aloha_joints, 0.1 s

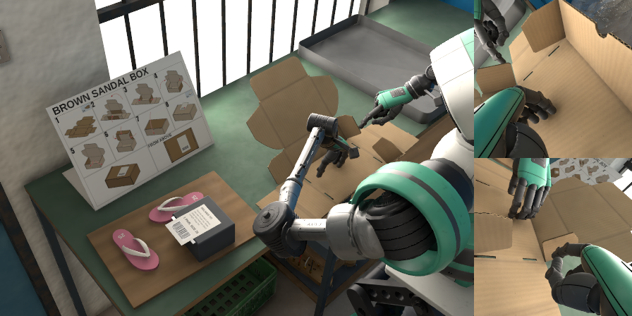R joints -13 67 7 103 107 -53 -60, 424 -339 868, 11 17 -98, 58 79 20, 0, tips 33 78 94, 29 109 121, 6 40 64, -10 37 59, -22 38 55. L joints 53 14 -67 94 56 -71 -24, 414 -100 844, 10 14 -99, -3 99 14, 70, tips 15 -4 124, 21 -89 126, 4 -89 125, -12 -90 122, -27 -91 108. Torso joints 278. Base. Camera -189 792 1867, 54 -48 -69, -66 -75 1
[0.926, 0.252, -1.170, 1.634, 0.971, -1.241, -0.427, 0.73, 0.015, -0.004, 0.124, 0.021, -0.089, 0.126, 0.004, -0.089, 0.125, -0.012, -0.090, 0.122, -0.027, -0.091, 0.108, -0.219, 1.169, 0.119, 1.802, 1.874, -0.926, -1.055, 0.00, 0.033, 0.078, 0.094, 0.029, 0.109, 0.121, 0.006, 0.040, 0.064, -0.010, 0.037, 0.059, -0.022, 0.038, 0.055, 0.278, 0.000, 0.000, 0.000]

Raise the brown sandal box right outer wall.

[0.927, 0.242, -1.188, 1.616, 0.963, -1.256, -0.426, 0.74, 0.014, -0.004, 0.124, 0.023, -0.093, 0.125, 0.004, -0.089, 0.125, -0.012, -0.089, 0.122, -0.027, -0.091, 0.109, -0.161, 1.084, 0.144, 1.567, 2.054, -1.142, -1.406, 0.00, 0.033, 0.078, 0.094, 0.029, 0.110, 0.121, 0.006, 0.040, 0.063, -0.010, 0.037, 0.059, -0.022, 0.037, 0.056, 0.277, 0.000, 0.000, 0.000]
